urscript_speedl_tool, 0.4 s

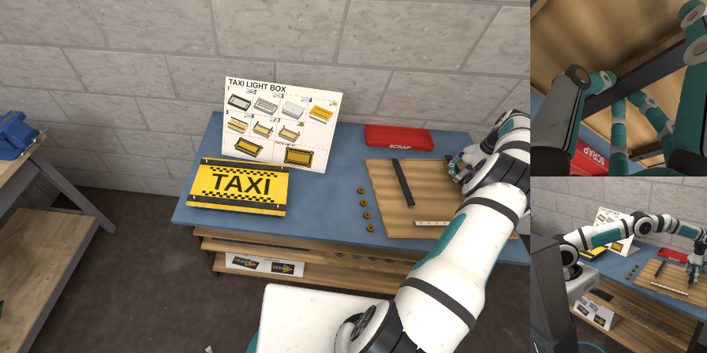R 704 747 557, -1 100 1, -100 -1 0, 19, tips 0 -18 147, 89 -29 145, 11 14 146, -10 14 146, -89 -29 145. Base. Head 8 53. Camera 796, 0 80 60, 100 0 0

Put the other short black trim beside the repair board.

speedl(in_tool([0.004, 0.000, 0.048, -0.01, -0.03, 0.00]), a=5)
rq_move(248)
set_thumb([0.000, 0.000, 0.000])
set_index([0.000, 0.000, 0.000])
set_middle([0.000, 0.000, 0.000])
set_ring([0.000, 0.000, 0.000])
set_little([0.000, 0.000, 0.000])
set_base([0.000, 0.000, 0.000])
set_head([0.00, 0.00])
